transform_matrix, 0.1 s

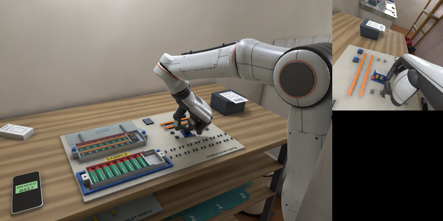R 582 87 854, 20 15 -97, -3 -99 -16, 0, tips 25 53 155, 27 78 157, 9 64 89, -15 61 79, -31 59 72. Base. Camera -213 385 1360, 86 -23 -45, -24 -97 4
matrix: 0.978 -0.035 0.205 0.582 -0.067 -0.986 0.154 0.087 0.197 -0.165 -0.967 0.854; gripper: 0.000; thumb: 0.025 0.053 0.155; index: 0.027 0.078 0.157; middle: 0.009 0.064 0.089; ring: -0.015 0.061 0.079; little: -0.031 0.059 0.072
base: 0.000 0.000 0.000

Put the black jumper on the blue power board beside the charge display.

matrix: 0.979 -0.037 0.198 0.582 -0.068 -0.986 0.151 0.086 0.190 -0.162 -0.968 0.854; thumb: 0.025 0.059 0.152; index: 0.027 0.073 0.154; ring: -0.015 0.062 0.079; little: -0.030 0.059 0.072
